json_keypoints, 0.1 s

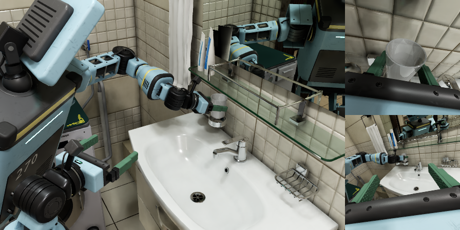R 399 -76 1183, 26 96 -7, 96 -26 -3, 110. L 556 567 983, 75 58 -32, 61 -79 0, 63. Camera 718 -657 1656, -25 82 -51, 96 28 0
{"right": {"points": [367.6, -191.6, 1191.1, 336.0, -59.0, 1185.0, 461.4, -93.1, 1180.5]}, "left": {"points": [466.7, 497.2, 1021.0, 581.9, 534.2, 982.6, 530.8, 600.0, 982.8]}}

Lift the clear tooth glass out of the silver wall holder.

{"right": {"points": [367.5, -191.8, 1191.1, 336.0, -59.2, 1185.0, 461.3, -93.3, 1180.5]}, "left": {"points": [460.0, 492.3, 1021.1, 573.8, 530.5, 983.6, 527.9, 590.6, 981.7]}}
